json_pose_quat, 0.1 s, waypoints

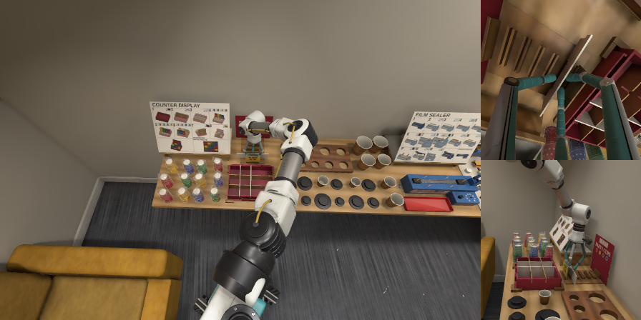R 315 -724 48, -3 7 -100, -48 87 7, 23, tips 0 -18 199, 15 9 199, -15 9 199. Base. Head -59 60. Camera 8 -72 1212, 26 -43 -87, -86 -52 0
{"arm": {"position": [0.315, -0.724, 0.048], "rotation": [0.008, 0.250, -0.968, -0.036], "gripper": 0.023, "thumb": [0.000, -0.018, 0.199], "index": [0.015, 0.009, 0.199], "middle": [-0.015, 0.009, 0.199]}, "base": [0.000, 0.000, 0.000], "head": [-1.029, 1.039]}

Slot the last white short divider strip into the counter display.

{"arm": {"rotation": [0.008, 0.250, -0.968, -0.035], "gripper": 0.022, "thumb": [0.000, -0.016, 0.199], "index": [0.014, 0.008, 0.199], "middle": [-0.014, 0.008, 0.199]}, "head": [-1.021, 1.041]}
